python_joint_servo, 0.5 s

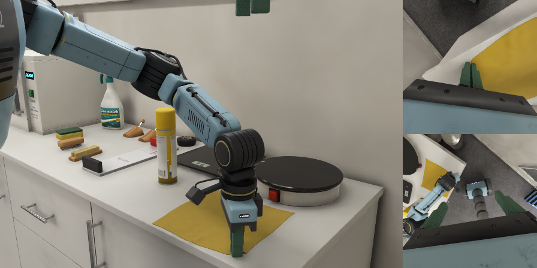R joints 119 4 -92 75 -62 97 -108, 420 37 459, 0 0 -100, 0 -100 0, 110. L joints 63 33 -95 90 65 -73 -114, 427 169 13, 0 5 -100, -6 100 5, 2. Torso joints 443. Camera 325 -475 432, 5 96 -27, 100 -6 -1
right.servo_j([2.073, 0.076, -1.611, 1.312, -1.084, 1.694, -1.885])
right.gripper.move(0.110)
left.servo_j([1.097, 0.583, -1.657, 1.577, 1.131, -1.280, -1.998])
left.gripper.move(0.002)
torso.move(0.443)

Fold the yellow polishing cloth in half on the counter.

right.servo_j([2.073, 0.075, -1.611, 1.310, -1.084, 1.695, -1.886])
left.servo_j([1.096, 0.583, -1.660, 1.570, 1.129, -1.281, -2.002])
left.gripper.move(0.001)
